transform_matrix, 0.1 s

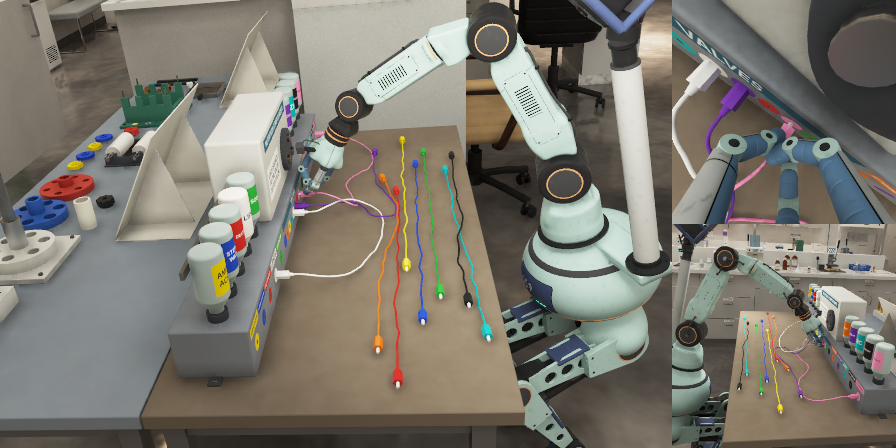R 548 -246 60, 50 -19 -84, -20 -97 10, 5, tips 0 -7 145, -10 -6 126, -6 12 149. Base. Camera 819 1266 767, -19 -86 -47, -96 26 -9
matrix: 0.840 -0.203 0.503 0.548 -0.119 -0.974 -0.194 -0.246 0.529 0.103 -0.842 0.060; gripper: 0.005; thumb: 0.000 -0.007 0.145; index: -0.010 -0.006 0.126; middle: -0.006 0.012 0.149
base: 0.000 0.000 0.000

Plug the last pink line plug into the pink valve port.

matrix: 0.852 -0.201 0.484 0.552 -0.124 -0.975 -0.186 -0.247 0.509 0.098 -0.855 0.060; gripper: 0.000; thumb: 0.000 0.005 0.138; index: -0.011 -0.005 0.127; middle: 0.002 -0.003 0.142
